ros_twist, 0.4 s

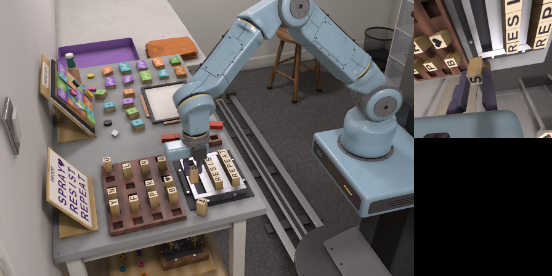R 613 99 88, 1 0 -100, -100 -3 -1, 20. Base. Camera 779 939 794, -18 -79 -58, -97 25 -3

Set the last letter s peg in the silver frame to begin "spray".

twist: {linear: {x: -0.041, y: -0.021, z: -0.021}, angular: {x: 0.00, y: 0.00, z: 0.00}}
gripper: {position: 0.000}
cmd_vel: {linear: {x: 0.000, y: 0.000}, angular: {z: 0.000}}
